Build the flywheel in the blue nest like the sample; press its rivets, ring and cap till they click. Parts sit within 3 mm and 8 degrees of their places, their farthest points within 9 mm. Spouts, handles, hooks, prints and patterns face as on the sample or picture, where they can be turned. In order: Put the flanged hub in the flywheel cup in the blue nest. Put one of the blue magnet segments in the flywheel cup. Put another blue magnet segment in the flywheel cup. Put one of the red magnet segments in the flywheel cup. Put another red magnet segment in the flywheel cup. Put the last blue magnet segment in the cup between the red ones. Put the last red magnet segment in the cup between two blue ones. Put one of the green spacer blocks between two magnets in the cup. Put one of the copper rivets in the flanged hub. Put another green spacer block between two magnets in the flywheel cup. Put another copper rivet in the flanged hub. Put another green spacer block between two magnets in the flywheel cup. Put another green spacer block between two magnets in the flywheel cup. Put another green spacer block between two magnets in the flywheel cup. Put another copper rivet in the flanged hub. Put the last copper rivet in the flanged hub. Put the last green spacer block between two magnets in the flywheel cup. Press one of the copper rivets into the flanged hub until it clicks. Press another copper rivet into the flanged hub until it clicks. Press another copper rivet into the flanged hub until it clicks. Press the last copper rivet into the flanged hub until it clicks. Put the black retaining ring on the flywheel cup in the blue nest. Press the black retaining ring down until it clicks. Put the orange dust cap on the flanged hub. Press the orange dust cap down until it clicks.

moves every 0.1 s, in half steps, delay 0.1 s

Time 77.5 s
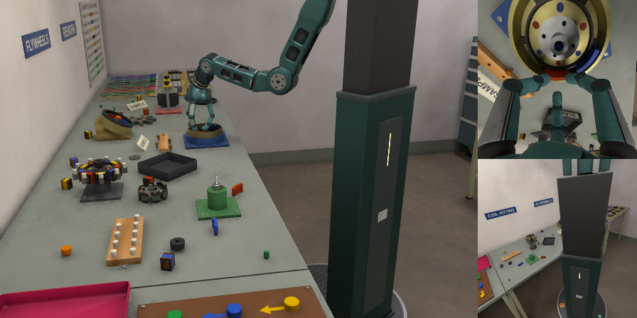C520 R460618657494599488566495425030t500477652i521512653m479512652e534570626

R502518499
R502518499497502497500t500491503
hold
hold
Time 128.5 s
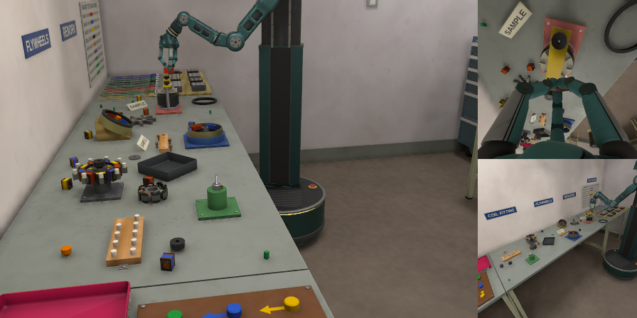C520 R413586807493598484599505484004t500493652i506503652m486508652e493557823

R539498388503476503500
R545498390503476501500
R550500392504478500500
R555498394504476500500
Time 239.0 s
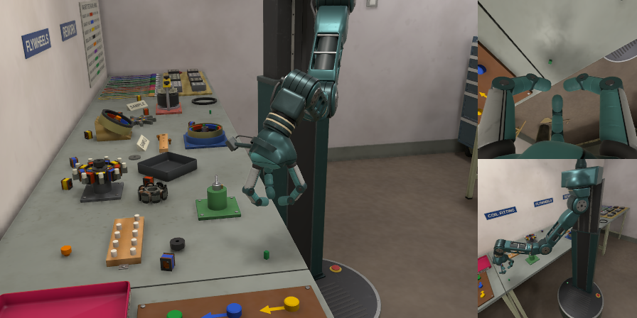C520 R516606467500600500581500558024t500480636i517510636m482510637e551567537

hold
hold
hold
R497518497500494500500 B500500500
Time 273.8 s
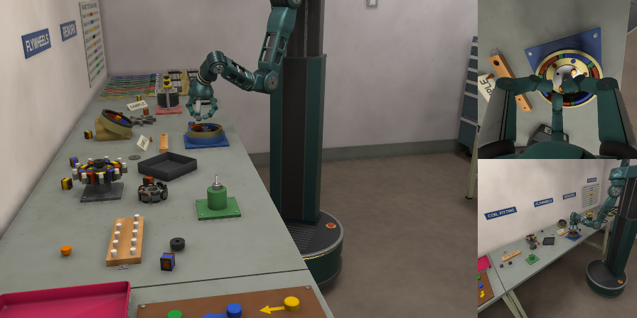C520 R461616675493600505581509441015t500484636i514508636m487508636e524585703

Rt500498503i502501503m497502503
Rt500483512i514508512m485509512
Rt500461518i536521519m464521519
Rt500445513i546527514m454527514
Rt500454504i541524504m459524504
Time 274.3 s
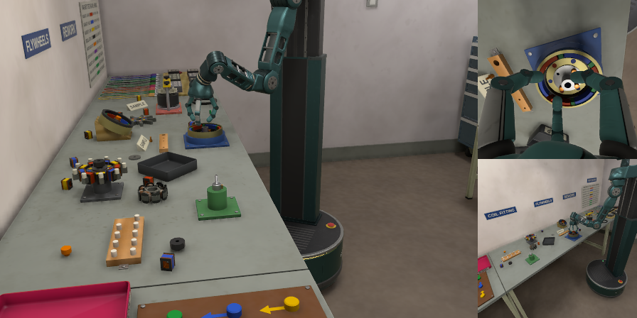C520 R461616675493600505581509441070t500456653i537522654m463522653e524585703

Rt500470497i527516497m473516497
hold
hold
hold
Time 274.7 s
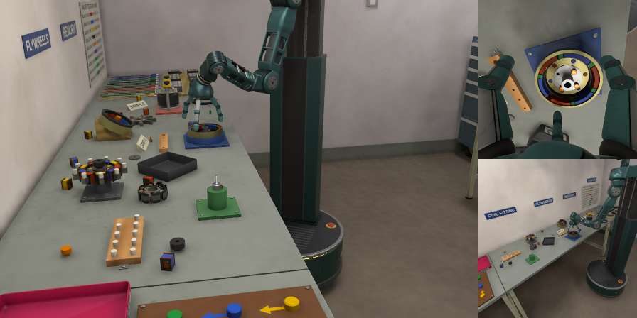C520 R461616675493600505581509441148t500416653i572542653m428541653e524585703

hold
R496494500498508501500t500511500i496497499m505497500
R491488499497516503500t500514500i491495499m510494500
R485486500494526507500t500512500i491495500m510494500
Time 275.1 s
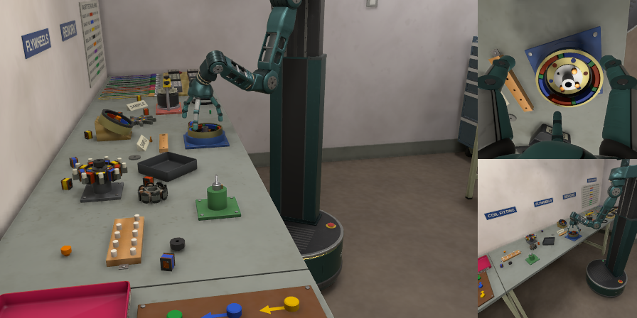C520 R460615675493600505578509438142t500422653i570540653m431540653e523585703

R483488501493534509500t500507500i490494500m509495500
R483490501491538510500t500505500i490494500m510494500
R480492500491538508500t500504500i490494500m510494500
R478492499489536511500t500505500i490494500m510494500
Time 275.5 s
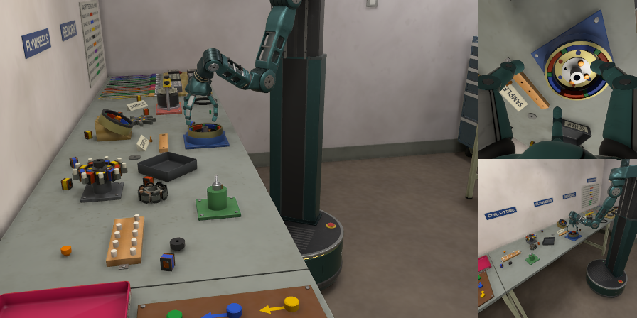C520 R457613675487599502561509421115t500433653i557533653m444533653e520584701

R471492497488536514500t500506500i490494500m510494500
R465492495487534516500t500507500i490494500m510494500
R461492495485532517500t500508500i490494500m510494500
R460492493482530519500t500509500i490494500m510494500
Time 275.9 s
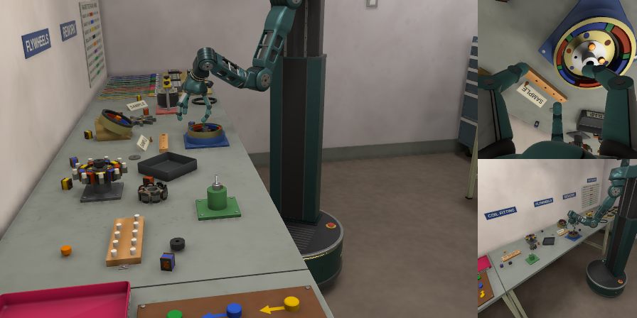C520 R450611674477597498538507408092t500441653i545526653m456526653e517582699

R459492491480530519500t500509500i490494500m510494500
R460492493480528519500t500508500i490494500m511494500
R462492492479528517500t500510500i489494500m511494500
R462492492476528515500t500512500i489494500m511494500
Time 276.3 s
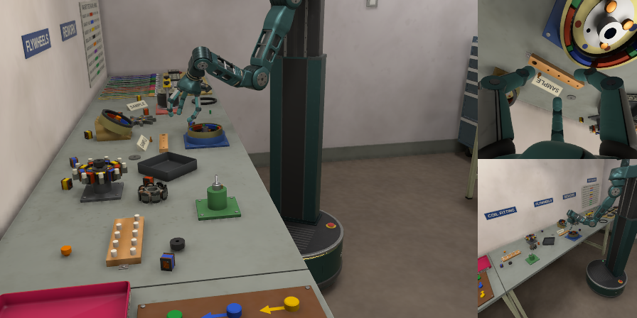C520 R441609672463592491518497402066t500452653i533519653m468518653e514581698

R465492493476528515500t500512500i489494500m511494500
R467494494473528514500t500513500i489494500m511493500
R469494494472528512500t500513500i490494500m507496500
R469494494472528510500t500513500i495497500m506497500
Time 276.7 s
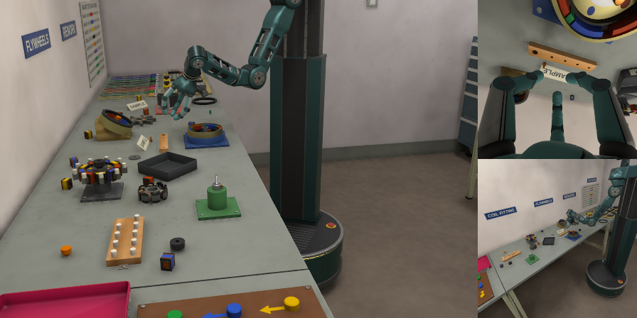C520 R433608671451586483498480402035t500467653i520512653m481511653e511580699

R471492493472528510500t500513499i496498499m504498499
R472494495472526510500t500505498i492495497m508495497
R474494496471526508500t500516492i476486486m523487486
R477494497472526505500t500503500i500500501m499500500
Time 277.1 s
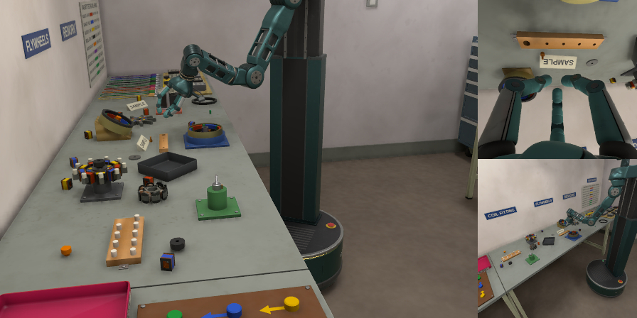C520 R427606669441578477482460410014t500481651i512507651m488507651e509579700

R479494496471528504500t500510497i491495494m510494494
R481494497470528502500t500493504i508505504m492504504
R481494497470526502500t500496503i507504503
R480490500468526502500
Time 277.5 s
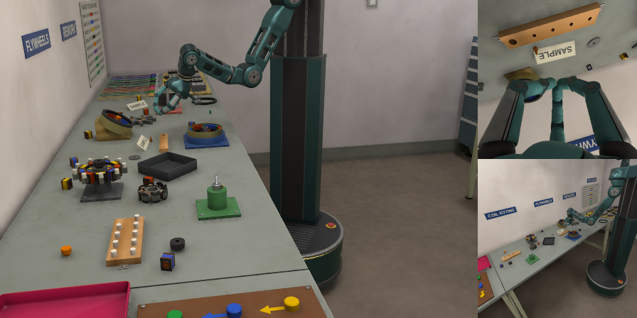C520 R422605668435571474466442426007t500486650i509505650m491505650e507578701

R481486497468526502500
R482482499470526502500
R482482499470526500500
R485484500469526498500
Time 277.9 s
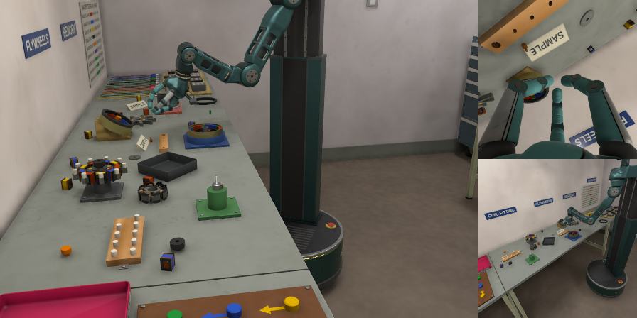C520 R418602668428564472455427448016t500483653i514508652m486508652e506578703

R487488501471526497500
R490490502472524495500
R493492503470526491500
R495496504471526488500
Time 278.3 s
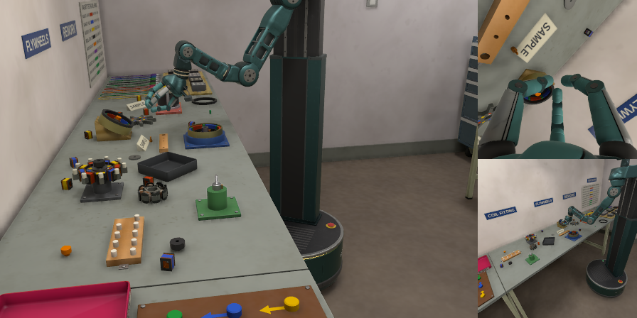C520 R416599668425560473446420474016t500483653i514508652m486508652e504578704

R499502507472526486500
R504508509475526482500
R507512510477526481500
R510516513480524478500
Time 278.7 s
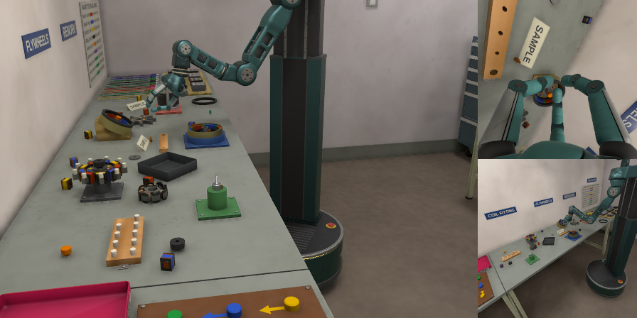C520 R416600670427563475434424501016t500483653i514508652m486508652e503577706

R511518515479524476500
R511512515479526476500
R511508515479526476500
R509508511480524478500
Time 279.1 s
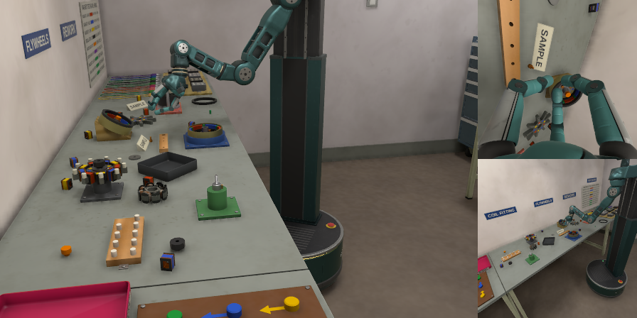C520 R418603673433571478425438524016t500483653i514508652m486508652e501577709

R504514509479526481500
R496528506476526489500
R488542503472528496500
R483554501471528499500
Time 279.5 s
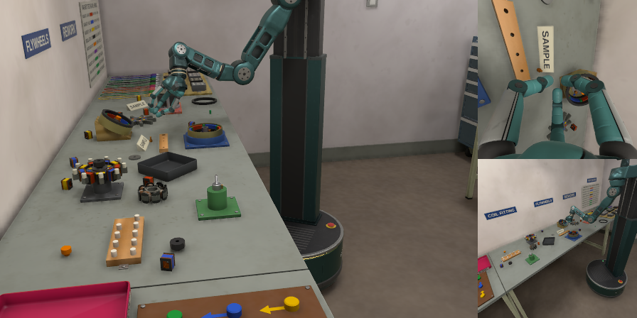C520 R418608675438575478426452547016t500483653i514508652m486508652e501577711

R481554501472528501500
R486546502478522500500
R491532499485514500500
R496516500491506499500
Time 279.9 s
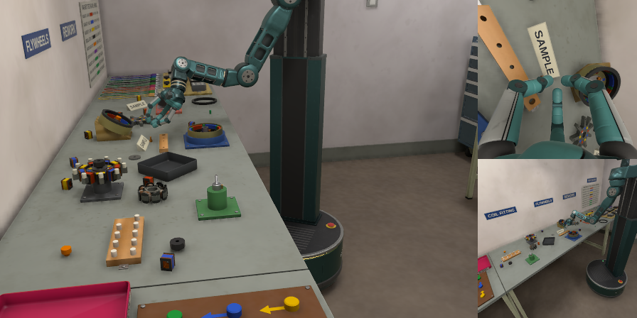C520 R415618675434571477436463567016t500483653i514508652m486508652e505580714

hold
hold
hold
hold
R491524495
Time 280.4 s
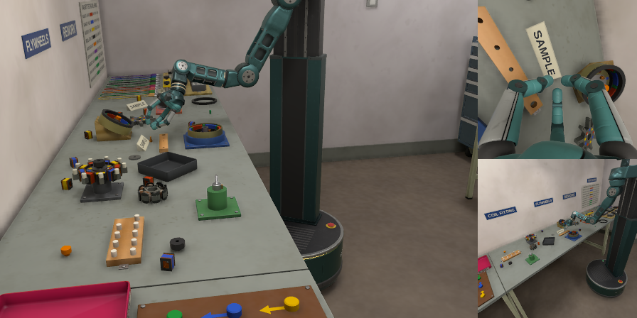C520 R414619675434571476437465569016t500483653i514508652m486508652e506580715

R486546493
R486548493
R492534497
R497516499
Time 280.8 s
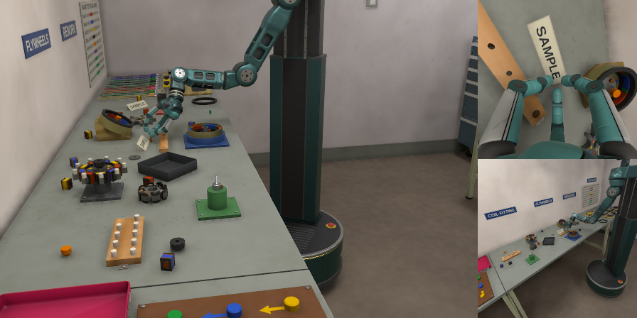C520 R412627673434571476437465569016t500483653i514508652m486508652e504579714

R500504500
R500500500
hold
hold
R498508501498502501500
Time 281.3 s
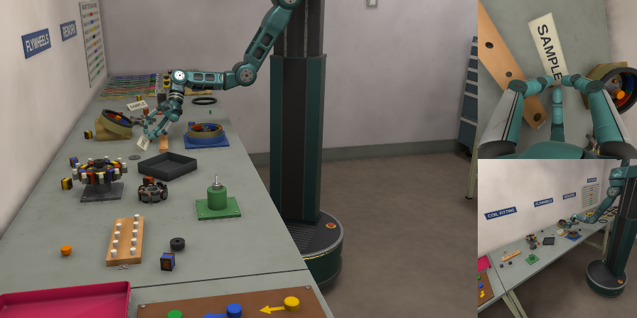C520 R412628673434571476437465569016t500483653i514508652m486508652e503579714

R498512501
R501512502
hold
R500500500
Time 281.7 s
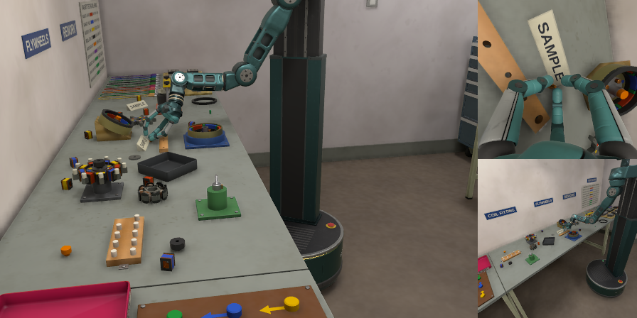C520 R412630673433570476438465570016t500483653i514508652m486508652e503579714

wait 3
R500500500t500505500i496498500m504498500
hold
Rt500503500i498499500m502499500
Rt500504498i495497497m505497497
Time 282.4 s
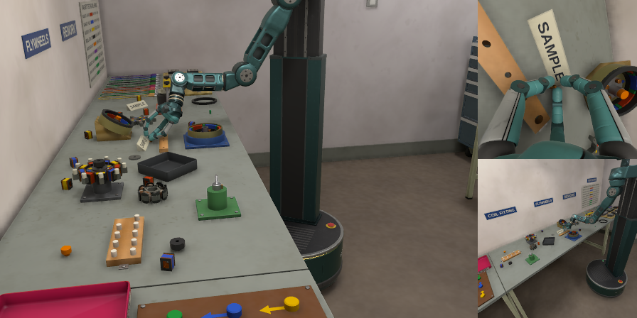C520 R412630673433570476438465570010t500487653i512507652m488507653e503579714

Rt500501500i498499500m502499500
Rt500503499i497498499m503498499
Rt500506497i495497497m507496496
Rt500509496i491495495m511494494
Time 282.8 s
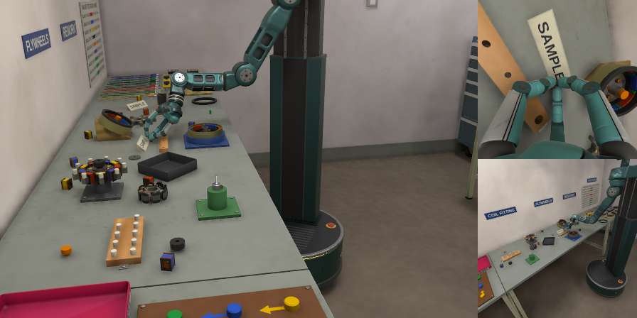C520 R412630673433570476438465570006t500488652i509505652m490506652e503579714

hold
Ri495497497
Rt500506497i498499499m508495496
Rt500504498i501500500m506496497
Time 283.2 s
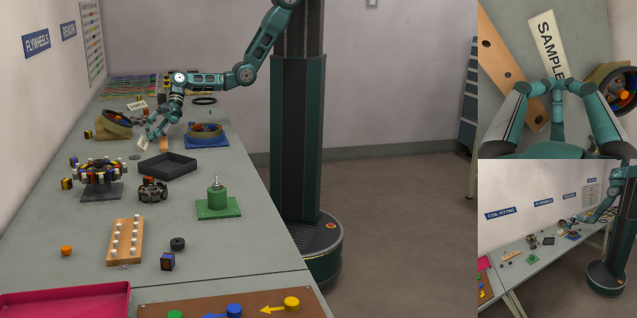C520 R412630673433570476438465570000t500490652i504502649m491505652e503579714

Rm505497497
R500496500
R501488502501502497500t500504498
R502482510503510492500i498499499m506496496
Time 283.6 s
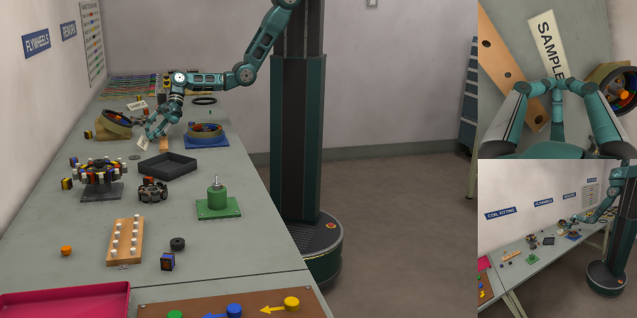C520 R412630673433570476438465570002t500490652i506503650m491505652e503579714

R501480519503522488500t500505497m507495496
R501486528504530483500i497498499
R503492533504534479500m507495496
R502494536504534479500m507495496
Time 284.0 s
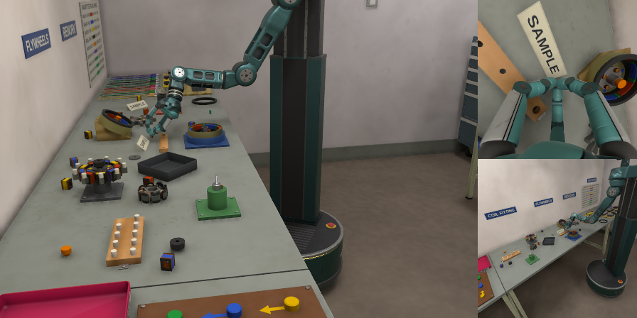C520 R412627677437576486445468577001t500490652i505503649m491505652e503579714

R502496536502532480500m507495496
R502498536500532478500t500505498i499499499m506496497
R503498538500532478500m506495497
R503498538498532479500m506495497
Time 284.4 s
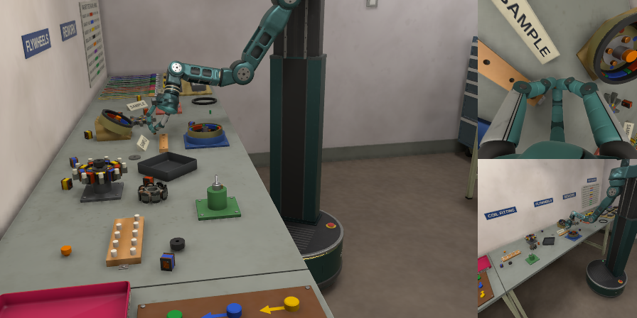C520 R413626685448585501460475588001t500490652i505503650m491505652e500577714

R502500536498532479500m506495497
R502500536496534480500m506495496
R502500536496534480500m505495496
R502500536494532481500t500504498i499499499m505495497
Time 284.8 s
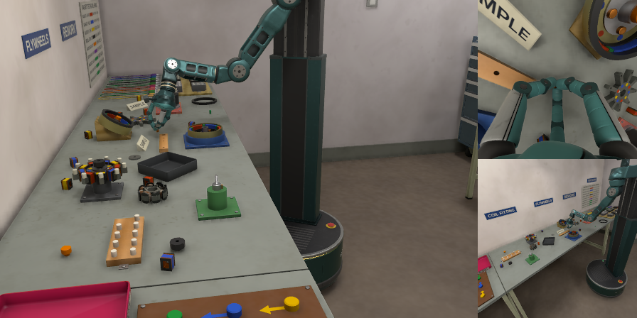C520 R414626693463592510478481596001t500490652i505503650m491505652e497575716

R502502536492532482500m505496497
R503504538490532481500t500505498m505495497
R501504539490532482500m506495497
R503504538489532483500m506495496
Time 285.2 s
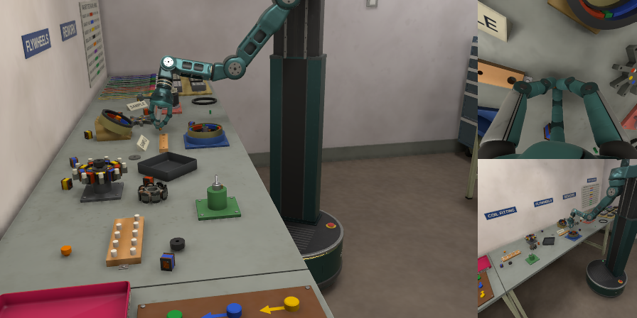C520 R415627701478597511499488599002t500490652i505503650m491505652e493572719

R505506537489532483500m506495496
R503504538487532484500m505495496
R505506537485532485500t500504498m504495497
R504506535486532487500i499499500m504495498
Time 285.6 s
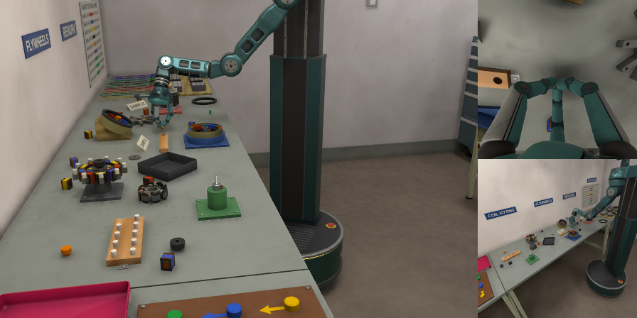C520 R416628709493600506521496598001t500490652i505503650m491505652e490570723

R504506535486532487500i499499499m505495497
R503506533484532487500m505494497
R504508531482534488500i499499499m505495497
R505510528483532490500m505495497
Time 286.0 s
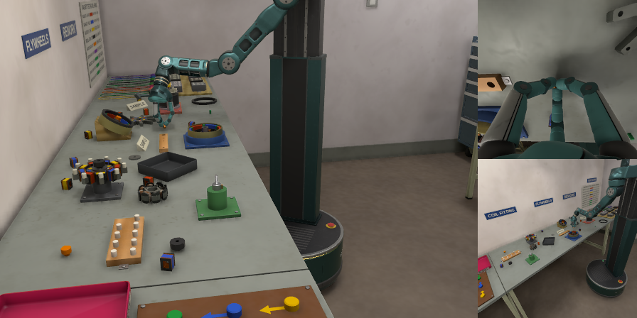C520 R417629716503600495543503590002t500490652i505503650m491505652e489569729

R506512526483532490500m504495497
R504512520484528492500m505495497
R504510514487522495500m505495497
R501506508492514497500m505495497
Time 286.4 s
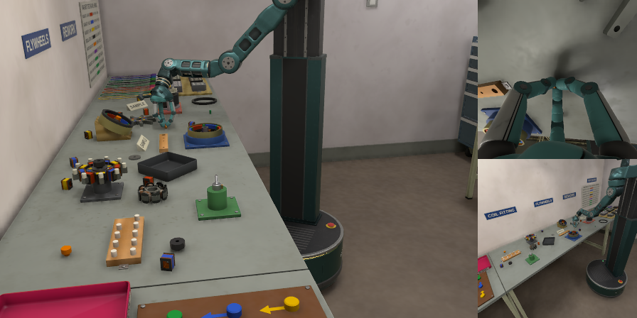C520 R418631720508598481563510577002t500490652i505503649m491505652e490569734

Rt500505497m505494496
Rm505494496
Rm505494496
Ri498498499m506494496
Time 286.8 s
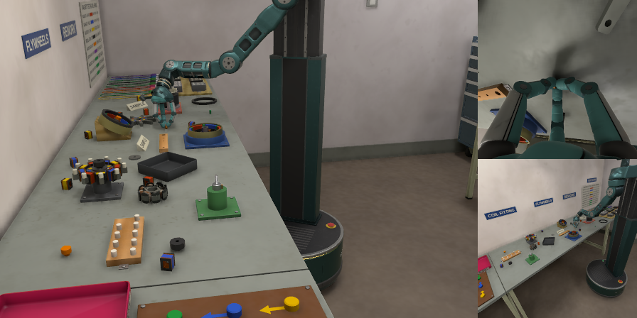C520 R418632721508597477568512573001t500490652i505503649m491505652e490570735

Rt500503499i499499500m503497499
Rt500500501i501500500m500500501
Rt500499500m499500500
Rt500498499i502501499m499501499
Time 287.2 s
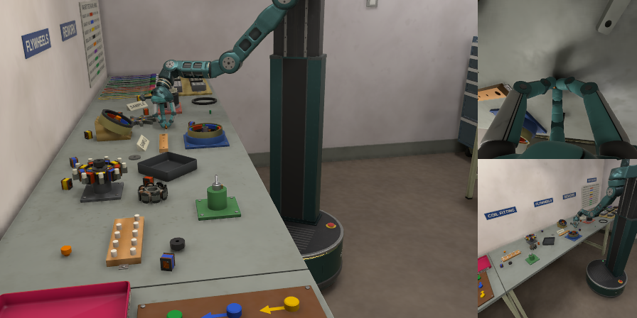C520 R418632721508597477568512573003t500489652i506503650m490506652e490570735

Rt500498499i502501500m498501499
Rt500497500i503502501m498501500
Rt500494501i507504502m494503501
Ri508505502
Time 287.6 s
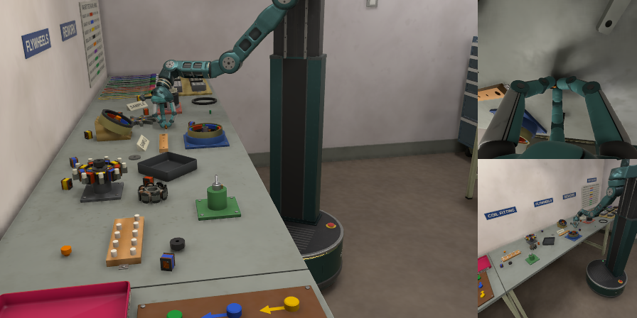C520 R418632721508597477568512573007t500486652i508504650m488507652e490570735

Rt500496500i507504502
hold
Ri503501501
hold
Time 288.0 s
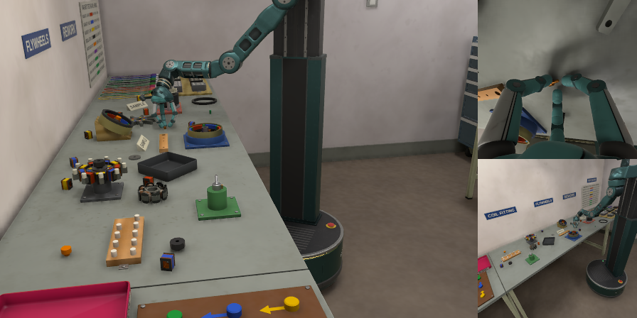C520 R418632721508597477568512573020t500481652i515509652m483510653e490570735

Ri503502501
hold
R500498500
R500496500i503502501
Ri502501501
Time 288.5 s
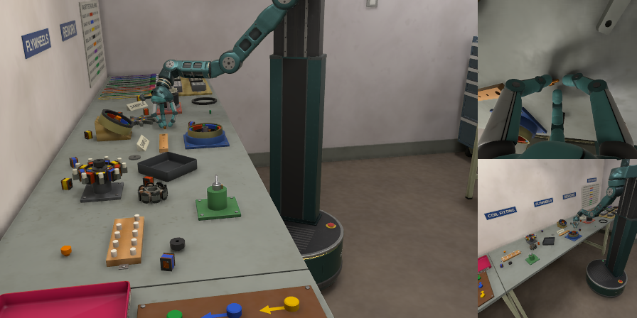C520 R418632721508597477568512573022t500481652i517510652m483510653e490570735

Ri499500500
hold
hold
R496494502508500503500
R493488503516502506500
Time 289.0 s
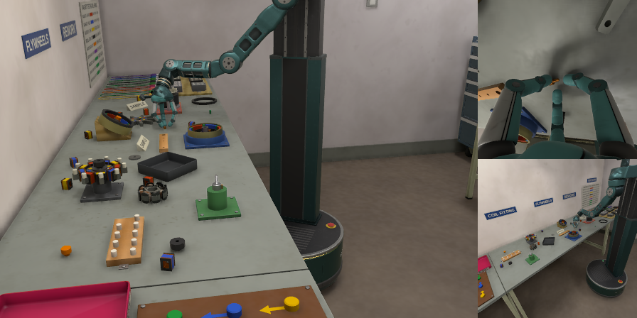C520 R418632721508597478568511573023t500481652i517510653m483510653e490570735

R493484499525502509500
R496486495533500510500
R500488489537500510500
R503490488538500512500
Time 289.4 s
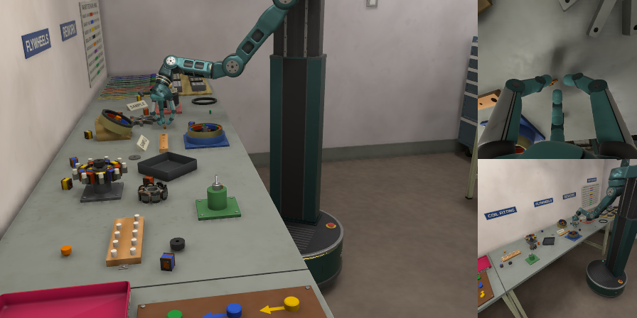C520 R417629722501600497567502574022t500481652i517510653m483510653e493573730

R505492485538500512500
R506494484538500512500
R506494482538500512500
R506496482538500512500
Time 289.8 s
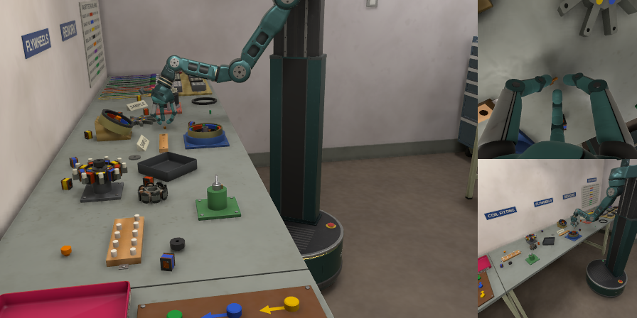C520 R418627720492597524568488572022t500481652i517510653m483510653e499577723

R506498482538500512500
R506498482538500512500
R506500482537500510500
R506502482537500510500
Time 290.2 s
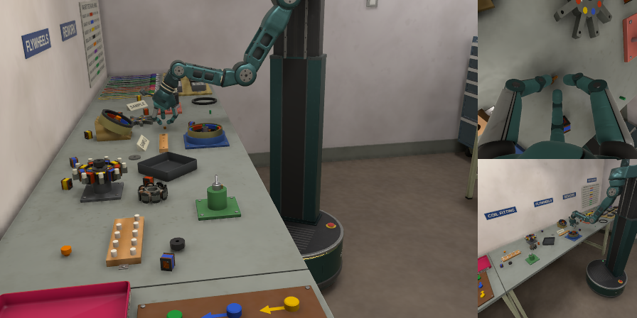C520 R418626717485586549570475567022t500481652i517510653m483510653e503579715

R506502482538500512500
R507502482538500512500
R507502482538500512500
R506504482535500511500
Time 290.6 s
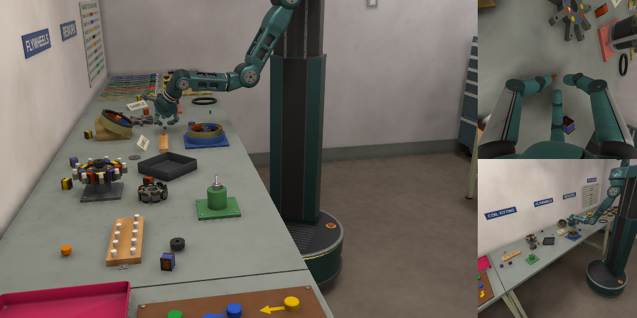C520 R420626714478569569573464558022t500481652i517510653m483510653e506580709

R503504488528500510500
R501502491520498507500
R503500497510500504500
R502500499
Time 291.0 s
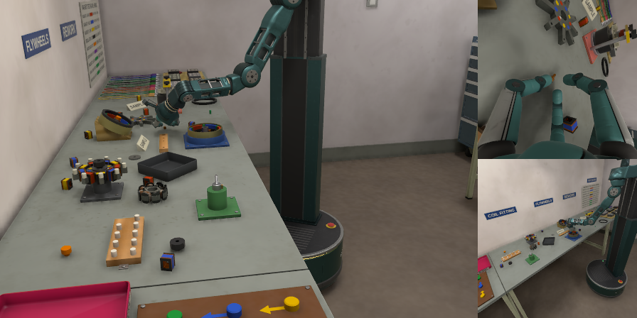C520 R420626711474553581575458552022t500481652i517510653m483510653e506579704

R501500502500500500500
hold
R500500500
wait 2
R498502510
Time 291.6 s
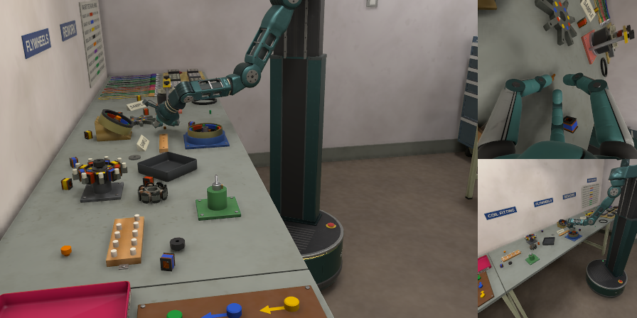C520 R420626711474553581575458551022t500481652i517510653m483510653e506579704

R495502519500502500500
R494504522
R494506518
R495518515
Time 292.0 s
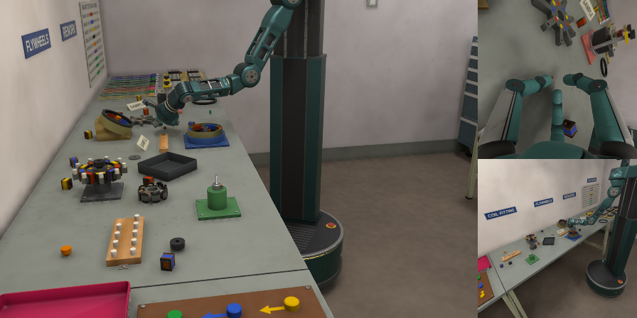C520 R419627714475553581575458551022t500481652i517510653m483510653e506579705

R498526512
R498524505502502499500
R498518501
hold
